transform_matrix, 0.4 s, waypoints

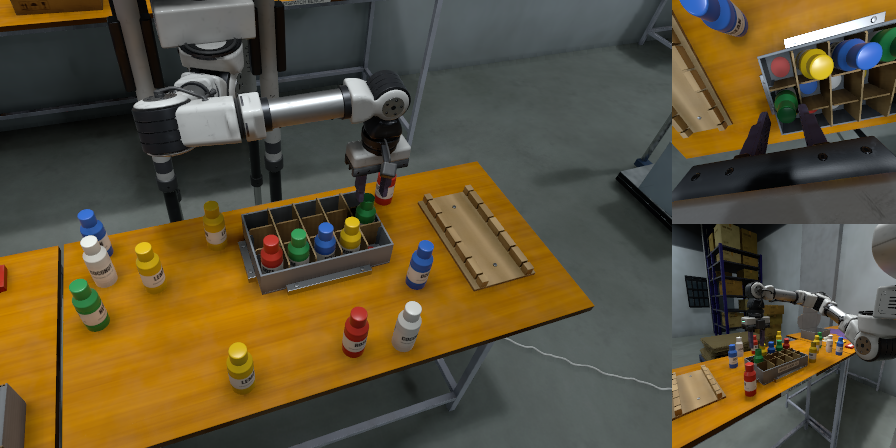R 622 229 145, 0 0 -100, -1 -100 0, 40. Base. Camera 1255 -124 824, -62 28 -73, 34 94 6
matrix: 1.000 -0.011 -0.001 0.622 -0.011 -1.000 0.003 0.229 -0.001 -0.003 -1.000 0.145; gripper: 0.040
base: 0.000 0.000 0.000

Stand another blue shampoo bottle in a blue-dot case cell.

matrix: 1.000 -0.010 -0.001 0.756 -0.010 -1.000 0.003 0.284 -0.001 -0.003 -1.000 0.161; gripper: 0.048
